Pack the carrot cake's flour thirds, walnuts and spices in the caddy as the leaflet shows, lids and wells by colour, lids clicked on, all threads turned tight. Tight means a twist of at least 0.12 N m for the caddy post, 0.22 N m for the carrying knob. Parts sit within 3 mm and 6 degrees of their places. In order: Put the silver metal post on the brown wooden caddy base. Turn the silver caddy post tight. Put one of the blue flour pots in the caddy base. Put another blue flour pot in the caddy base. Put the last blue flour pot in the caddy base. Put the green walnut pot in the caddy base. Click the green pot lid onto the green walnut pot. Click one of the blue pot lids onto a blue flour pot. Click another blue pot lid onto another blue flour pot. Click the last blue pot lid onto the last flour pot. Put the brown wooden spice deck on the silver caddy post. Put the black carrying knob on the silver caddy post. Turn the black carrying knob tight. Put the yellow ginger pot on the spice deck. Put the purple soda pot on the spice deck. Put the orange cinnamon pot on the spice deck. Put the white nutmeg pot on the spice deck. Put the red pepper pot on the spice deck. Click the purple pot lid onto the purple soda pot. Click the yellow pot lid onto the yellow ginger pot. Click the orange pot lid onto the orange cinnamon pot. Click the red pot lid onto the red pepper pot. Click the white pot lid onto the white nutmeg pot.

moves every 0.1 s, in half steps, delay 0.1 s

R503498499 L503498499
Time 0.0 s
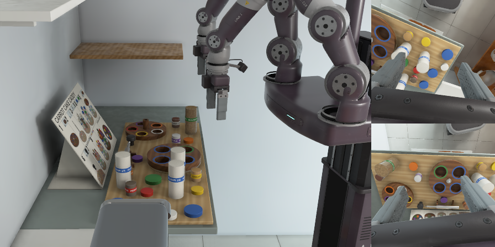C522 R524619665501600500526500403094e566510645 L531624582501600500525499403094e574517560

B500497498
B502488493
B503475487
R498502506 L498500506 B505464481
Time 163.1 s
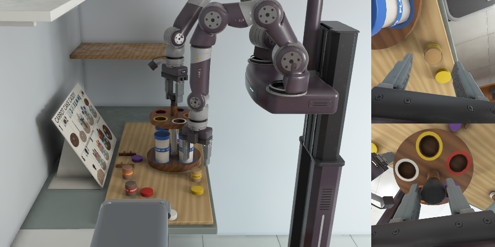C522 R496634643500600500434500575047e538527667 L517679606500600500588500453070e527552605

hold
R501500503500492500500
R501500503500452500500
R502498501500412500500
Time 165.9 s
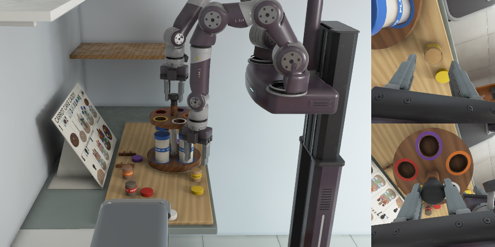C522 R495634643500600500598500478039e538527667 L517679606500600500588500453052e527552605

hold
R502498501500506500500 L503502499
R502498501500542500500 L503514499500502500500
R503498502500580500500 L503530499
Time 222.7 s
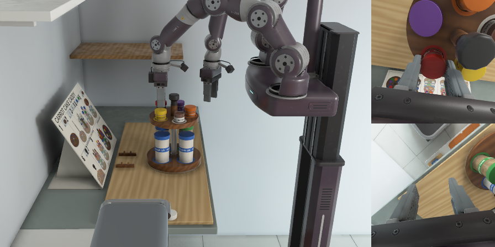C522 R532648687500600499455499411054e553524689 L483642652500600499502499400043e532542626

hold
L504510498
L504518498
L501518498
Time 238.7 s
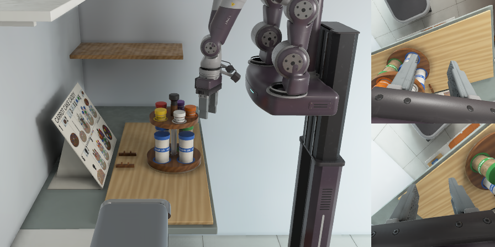C522 R532648687500600499455499411054e552524689 L525633601500600500452500412054e561516599

hold
hold
hold
hold
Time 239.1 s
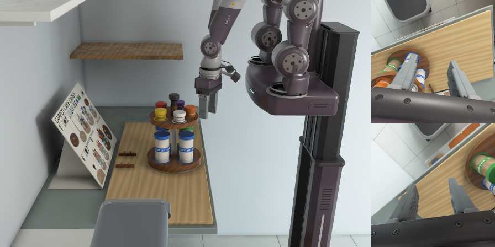C522 R532648687500600499455499411054e552524689 L525633601500600500452500412054e561516599

hold
hold
hold
hold
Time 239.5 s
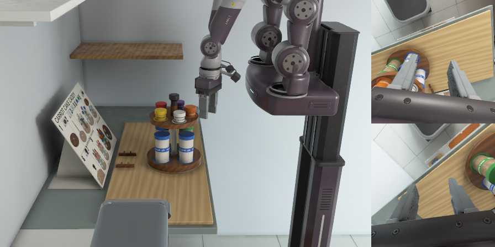C522 R532648687500600499455499411054e552524689 L525633601500600500452500412054e561516599

done
